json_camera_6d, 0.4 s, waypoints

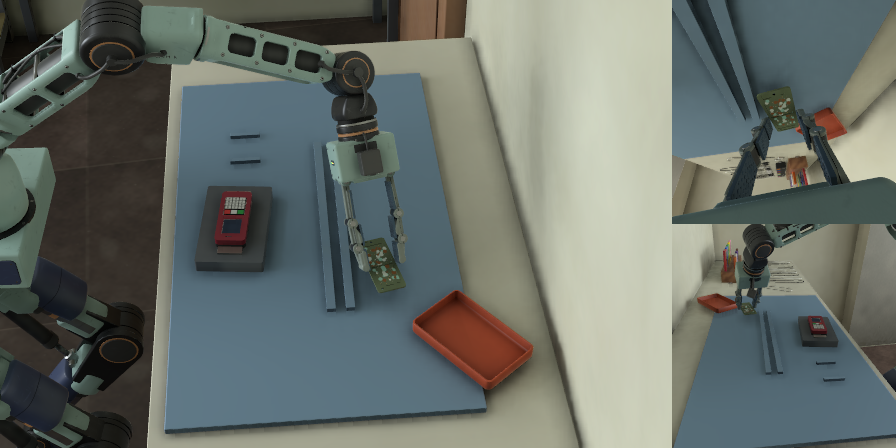R 69 44 1736, 19 97 16, 96 -22 20, 44. Camera 1319, -2 -72 -70
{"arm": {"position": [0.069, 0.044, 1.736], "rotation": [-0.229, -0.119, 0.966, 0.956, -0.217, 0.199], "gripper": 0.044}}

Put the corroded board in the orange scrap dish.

{"arm": {"position": [0.151, 0.101, 1.677], "rotation": [-0.431, -0.047, 0.901, 0.836, -0.397, 0.379], "gripper": 0.039}}
